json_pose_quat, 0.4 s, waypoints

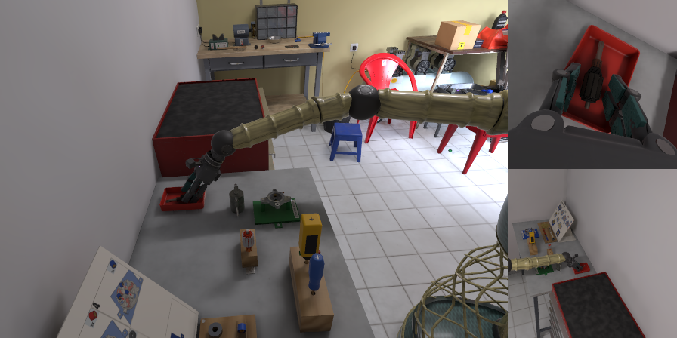R 1148 -29 34, 55 27 -79, 44 -90 0, 48. Camera 729 699 695, 20 -79 -57, -98 -22 -4
{"arm": {"position": [1.148, -0.029, 0.034], "rotation": [0.075, -0.922, -0.214, -0.313], "gripper": 0.048}}

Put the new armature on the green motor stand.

{"arm": {"position": [1.148, -0.028, 0.043], "rotation": [0.075, -0.922, -0.214, -0.314]}}
